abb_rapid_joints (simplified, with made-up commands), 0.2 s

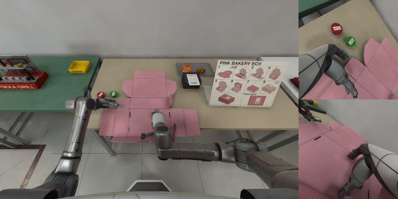R joints 27 29 -81 106 -22 -78 95, 500 -30 22, 24 5 -97, 97 1 24, 104, tips 8 -13 132, 26 113 135, 7 113 136, -11 44 71. L joints 8 13 -1 104 38 -75 82, 609 215 79, 19 -89 -41, -60 -43 68, 104, tips 9 11 133, 26 -111 135, 7 -113 136, -11 -44 72. Torso joints 818. Base. Head 0 52. Camera 128 0 730, 62 0 -79, 0 -100 0
T_ROB_R: MoveAbsJ [27.3,28.7,-81.4,106.3,-21.6,-77.8,95.4], v10, fine, tool0;
T_ROB_R: g_MoveTo 103.7;
T_ROB_R: Set_thumb [8.5,-12.5,131.8];
T_ROB_R: Set_index [26.1,112.7,134.8];
T_ROB_R: Set_middle [6.7,112.5,136.3];
T_ROB_R: Set_ring [-10.8,43.9,71.2];
T_ROB_L: MoveAbsJ [7.9,13.2,-0.9,104.0,38.1,-74.7,82.0], v10, fine, tool0;
T_ROB_L: g_MoveTo 103.7;
T_ROB_L: Set_thumb [8.7,10.6,132.6];
T_ROB_L: Set_index [25.7,-111.1,135.3];
T_ROB_L: Set_middle [7.1,-112.5,135.7];
T_ROB_L: Set_ring [-10.7,-43.6,71.8];
Set_torso [818.2];
Set_base [0.0,0.0,0.0];
Set_head [0.0,51.9];

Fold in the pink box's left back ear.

T_ROB_R: MoveAbsJ [25.8,28.0,-83.6,103.0,-31.4,-77.3,100.1], v80, fine, tool0;
T_ROB_R: g_MoveTo 103.2;
T_ROB_R: Set_thumb [9.5,-8.5,132.8];
T_ROB_R: Set_index [26.1,112.7,135.1];
T_ROB_R: Set_middle [6.8,113.4,135.5];
T_ROB_L: MoveAbsJ [7.8,12.9,-1.2,102.2,38.0,-73.2,81.1], v60, fine, tool0;
T_ROB_L: Set_thumb [8.7,11.4,132.5];
T_ROB_L: Set_index [25.5,-111.9,135.2];
T_ROB_L: Set_middle [7.1,-112.4,135.7];
T_ROB_L: Set_ring [-10.5,-43.0,72.0];
Set_base [0.2,0.0,0.0];
